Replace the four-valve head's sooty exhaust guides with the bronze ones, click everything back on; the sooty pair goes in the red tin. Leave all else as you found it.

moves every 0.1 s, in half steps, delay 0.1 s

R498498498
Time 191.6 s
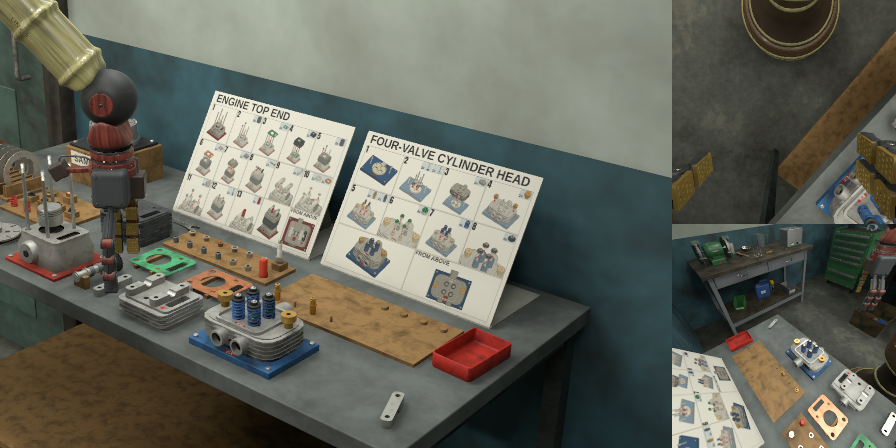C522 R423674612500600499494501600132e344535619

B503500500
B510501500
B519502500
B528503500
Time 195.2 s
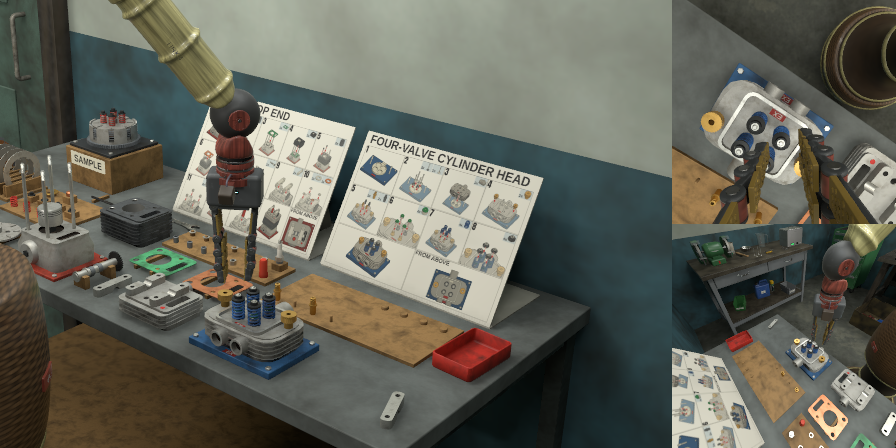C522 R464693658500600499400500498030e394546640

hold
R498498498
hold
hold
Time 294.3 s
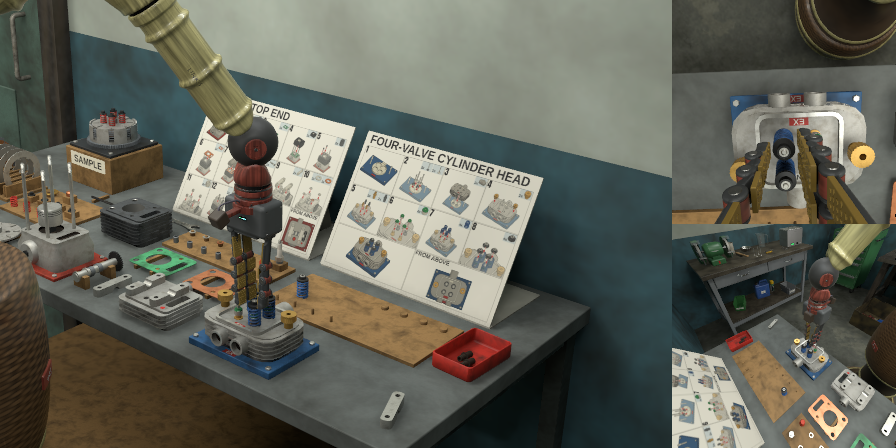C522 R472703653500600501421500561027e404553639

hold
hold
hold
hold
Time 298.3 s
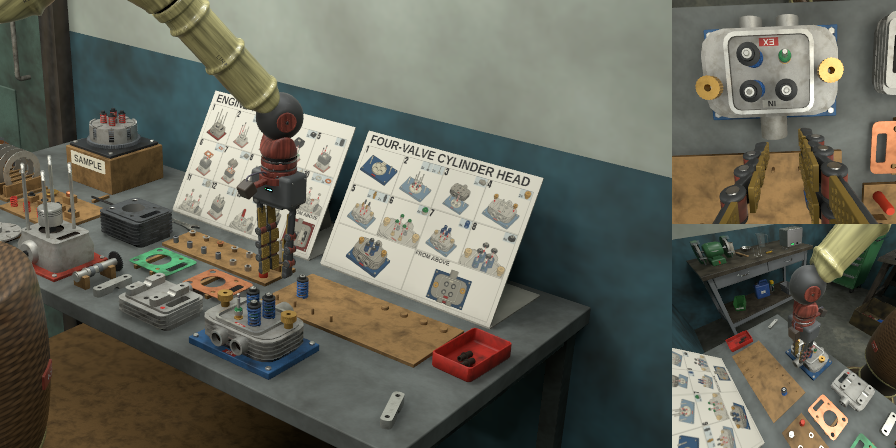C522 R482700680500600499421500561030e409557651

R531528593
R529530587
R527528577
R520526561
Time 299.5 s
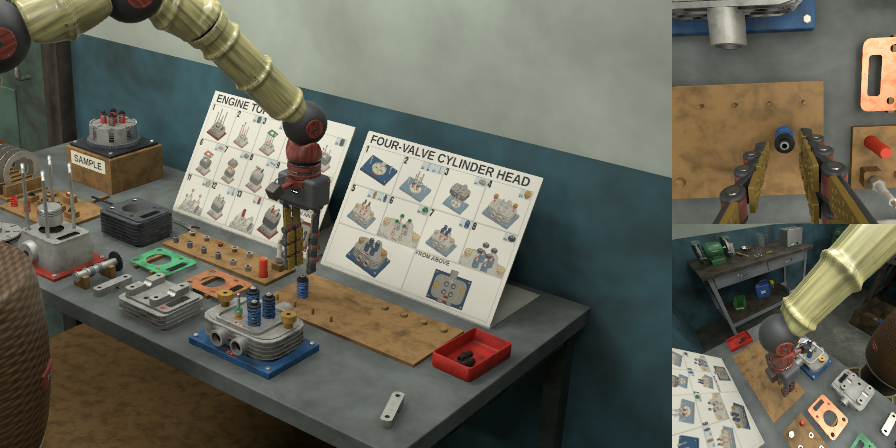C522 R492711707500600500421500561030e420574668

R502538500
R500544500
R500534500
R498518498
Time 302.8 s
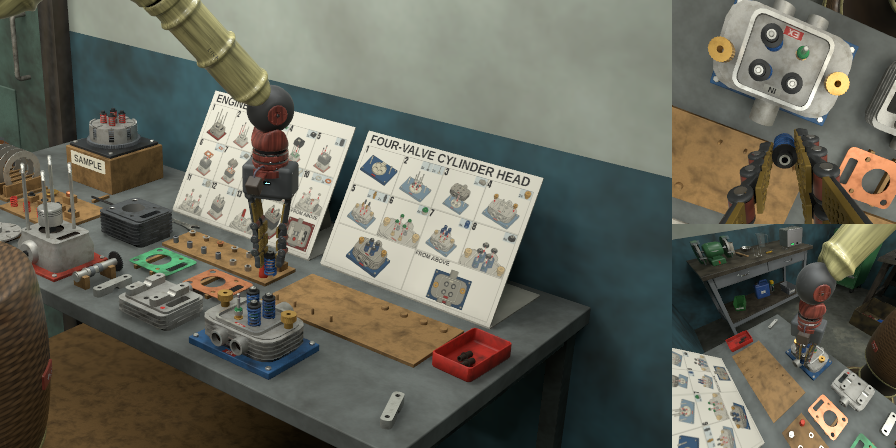C522 R476696680501600501402501521021e404554650

R451478414498468502500
R460492431498468502500
R472506449498468500500
R481510467498476500500
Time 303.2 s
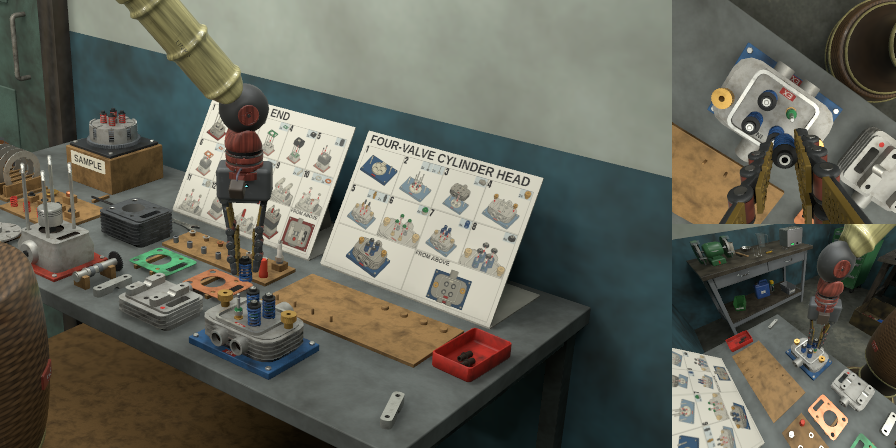C522 R467692663500600501400501499021e396547641

R491504484498488500500
hold
hold
hold
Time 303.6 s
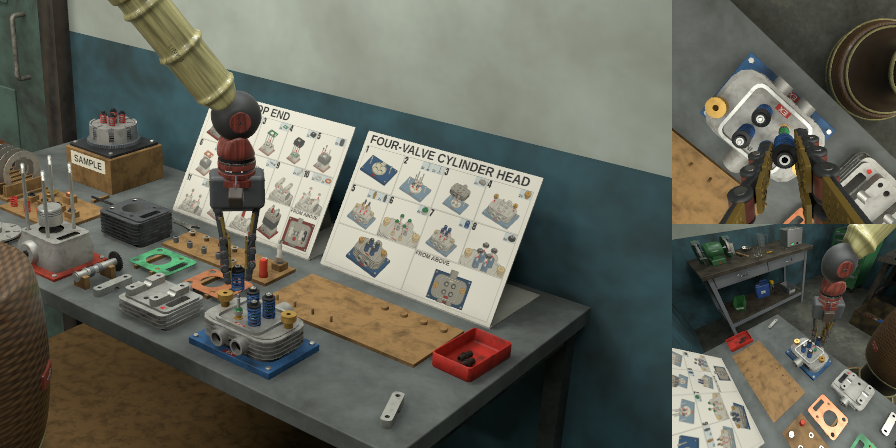C522 R465694659500600500401500488021e395547640

R498506498
R498518500
R498532500
R500536500
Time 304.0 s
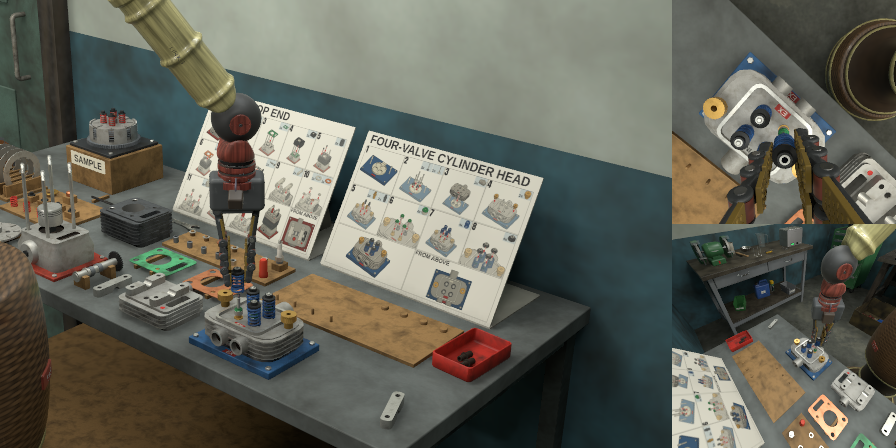C522 R465696659500600500401500488021e396548640

R498536498
R498532496
R496526496
R498520498
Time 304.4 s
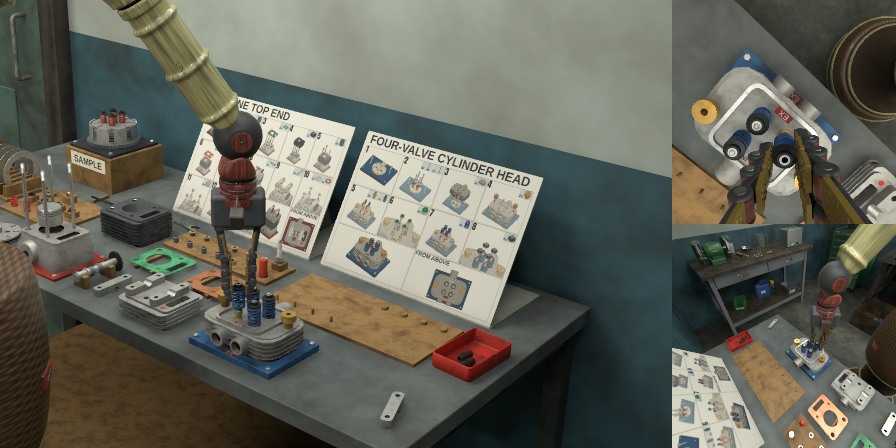C522 R465703659500600500401500488021e401552642

R498512498
R498508498
R498508498
R498506498
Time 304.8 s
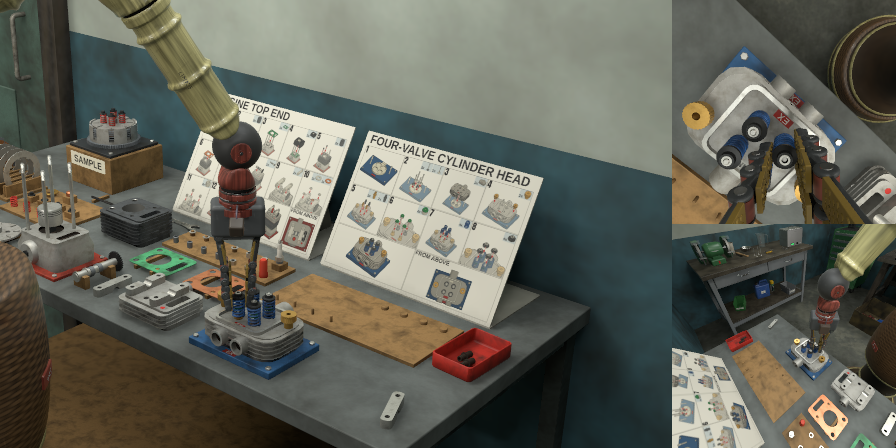C522 R465707659500600500401500488021e403554642

R498504498
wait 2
R498500498500500500510
R498500498500500500507
hold
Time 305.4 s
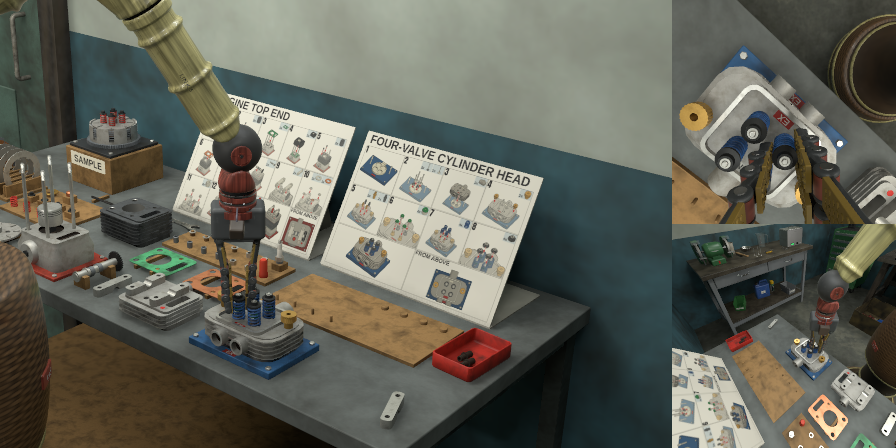C522 R465708659500600500401500488021e404554642

hold
hold
hold
R496494498
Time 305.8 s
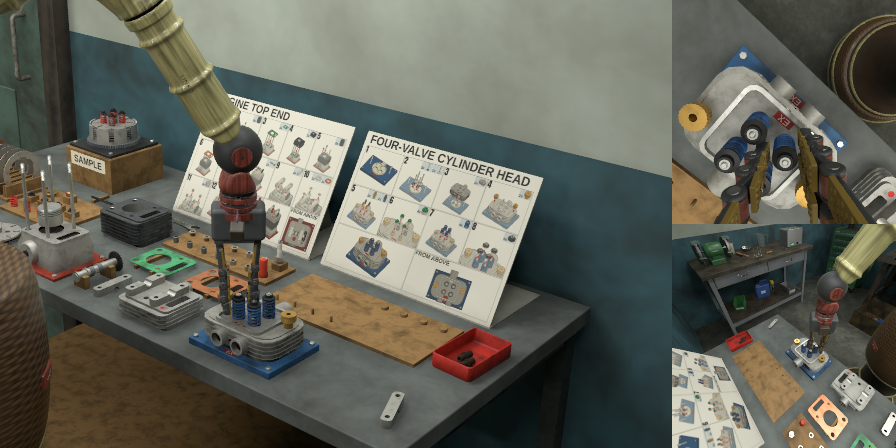C522 R465709659500600500401500488028e404554642

R496482498
R496470498
R498466498
R498474498
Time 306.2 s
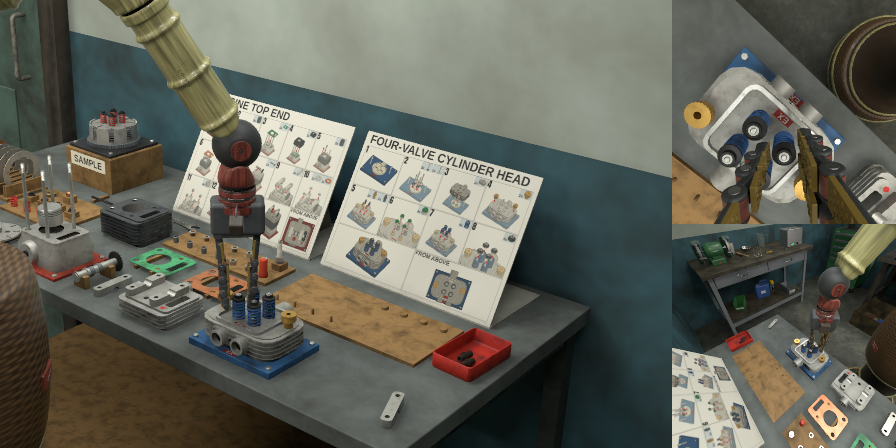C522 R465705659500600500401500488028e402553642

R500484498
hold
hold
hold
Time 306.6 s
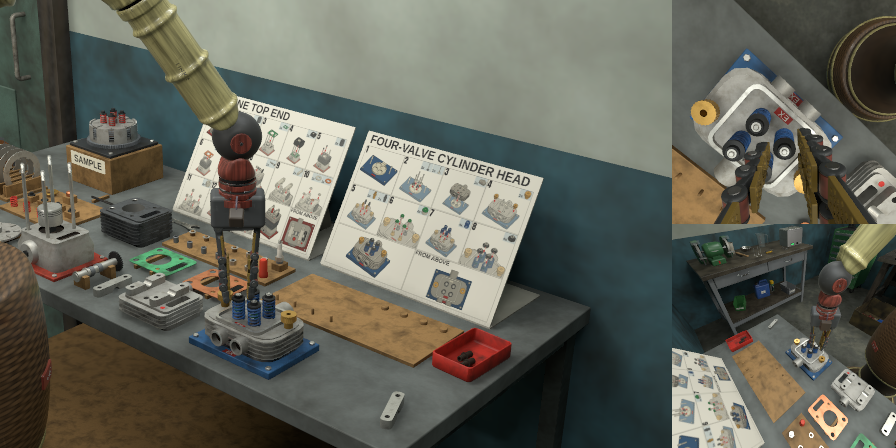C522 R465703659500600500401500488028e400551641

hold
R496496498500500500472
hold
hold
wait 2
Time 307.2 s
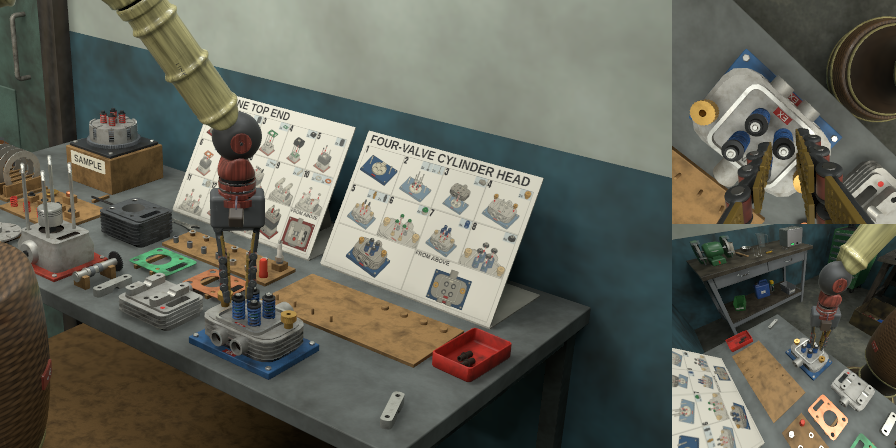C522 R465703659500600500401500488021e400551642

hold
hold
hold
hold
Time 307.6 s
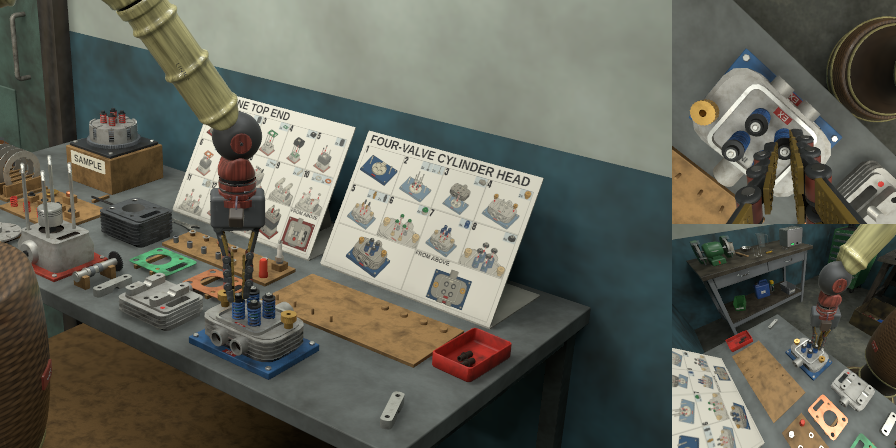C522 R465703659500600500401500488012e400551642

hold
R498502498
R498512498
R498518498
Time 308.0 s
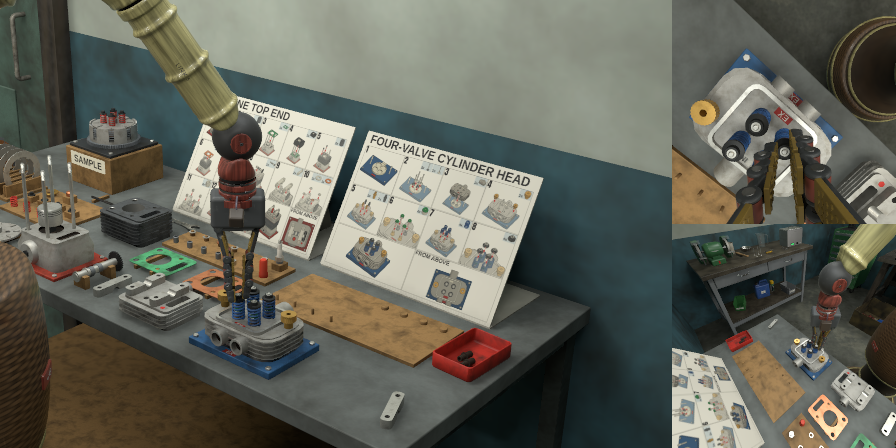C522 R465703659500600500401500488011e400551642

R496524498
R496528498
R496528498
R496530498
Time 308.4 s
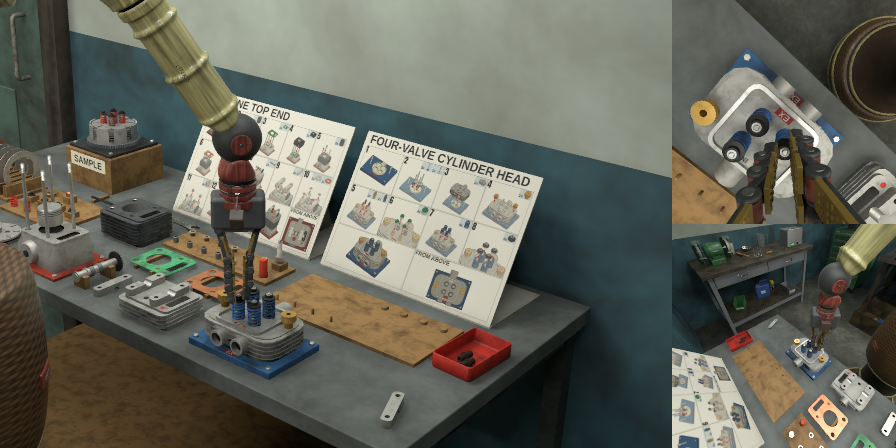C522 R465703659500600500401500488011e402552642

hold
hold
R496514496
R496502496
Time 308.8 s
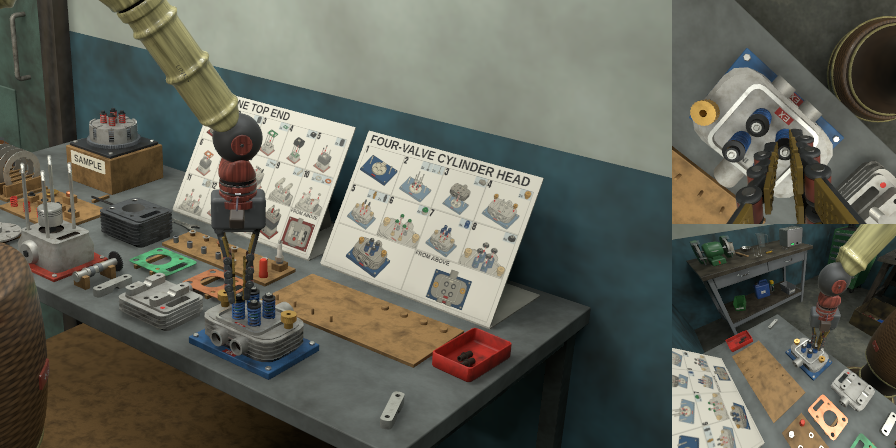C522 R465703659500600500401500488011e402552642

R496494498
R496490498
hold
hold
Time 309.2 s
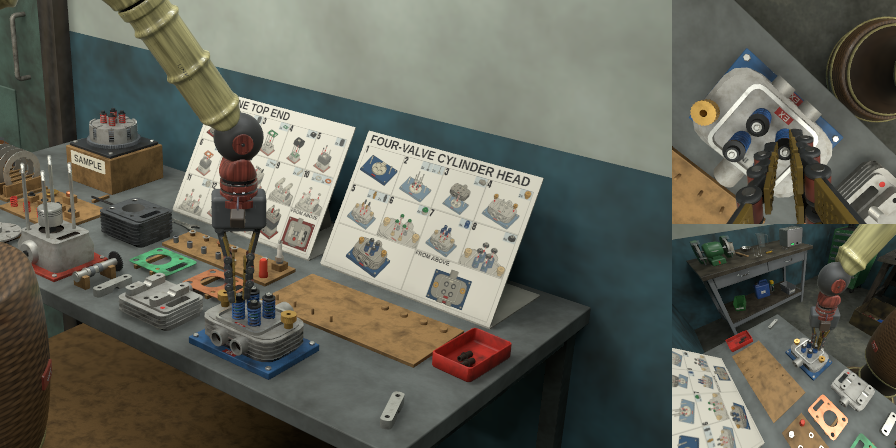C522 R465703659500600500401500488011e401552642

hold
hold
R496494498502500500518
hold
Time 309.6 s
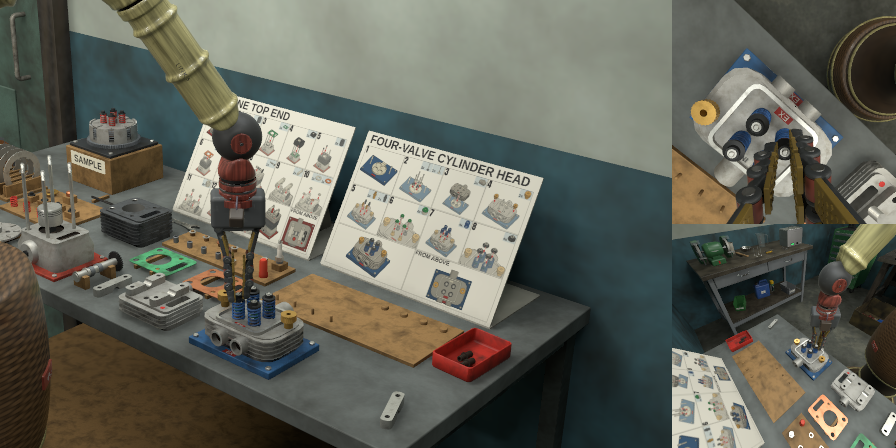C522 R465703659500600500401500488011e400551642

hold
R498494498
hold
hold
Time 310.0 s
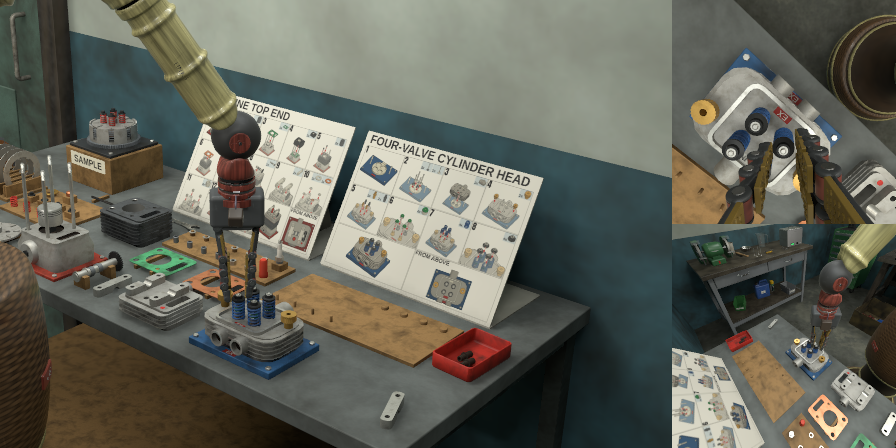C522 R465702659500600501401500488027e400551641

hold
hold
R498490498
R498476498
R496460496
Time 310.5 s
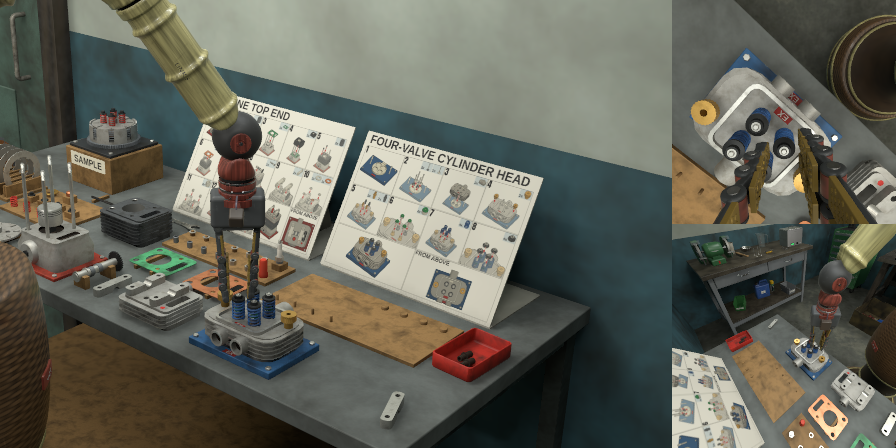C522 R465702659500600501401500488029e400551641

R492448492
R486436486
R481426477
R477422471
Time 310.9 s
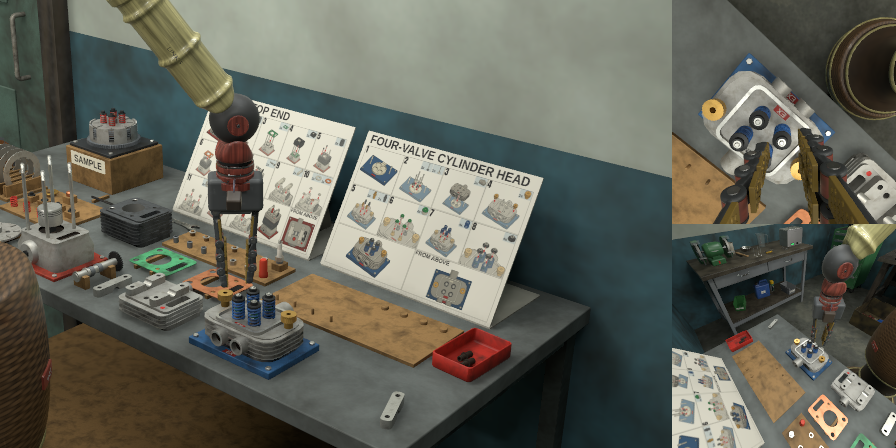C522 R464693658500600501401500488029e394546639

R477428469
R479440473
R483454479
R486470486
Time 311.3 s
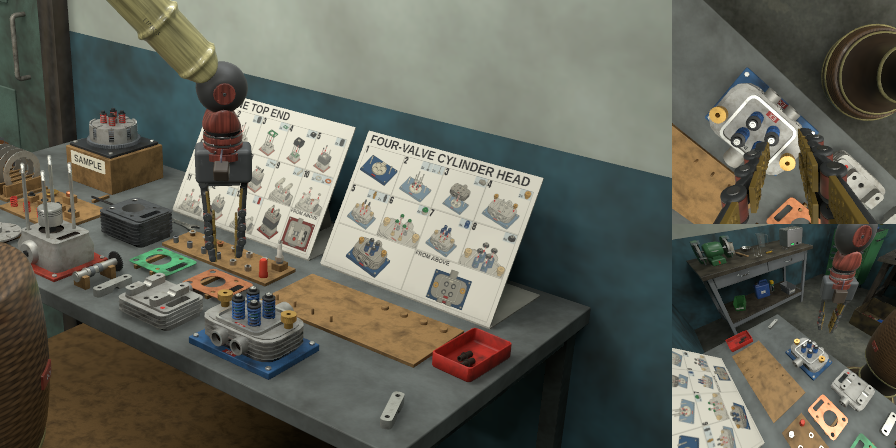C522 R460679653501600501401501488029e383539635

hold
hold
hold
hold
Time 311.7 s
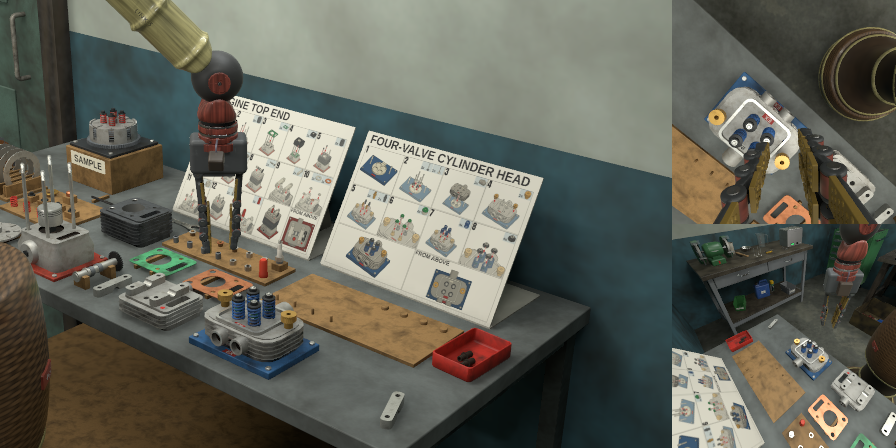C522 R458675651500600501401500488029e380538634

hold
hold
hold
hold
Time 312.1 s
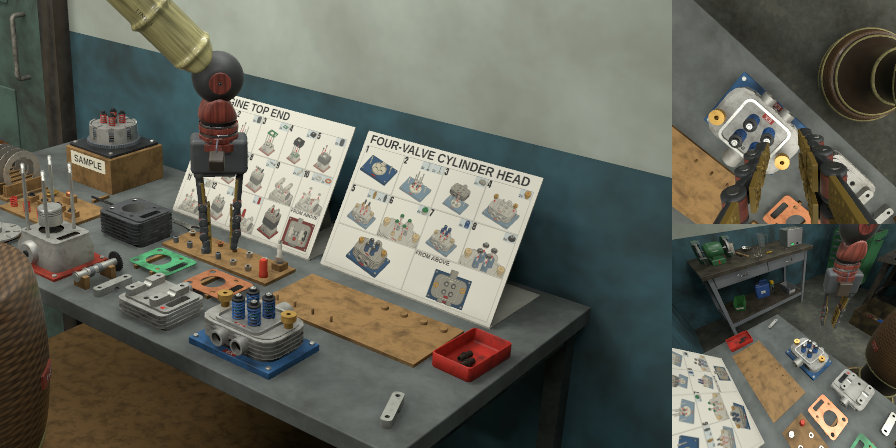C522 R458675651500600500401500488029e380537634

hold
hold
hold
hold
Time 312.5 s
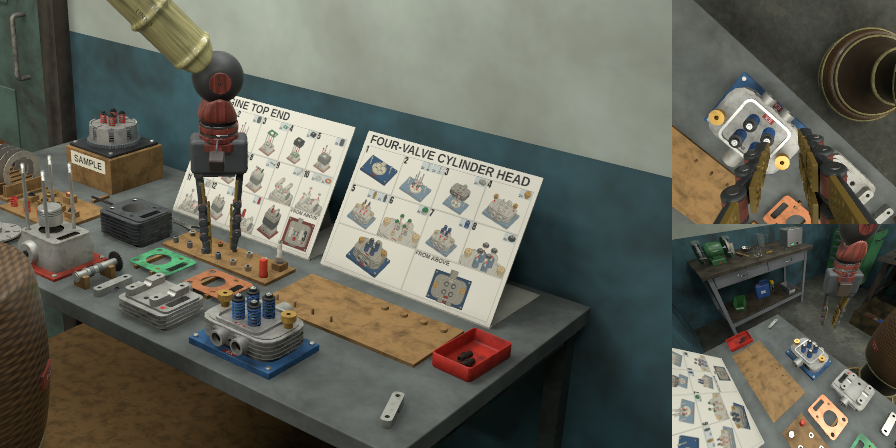C522 R458675651500600500401500488029e380538634

done
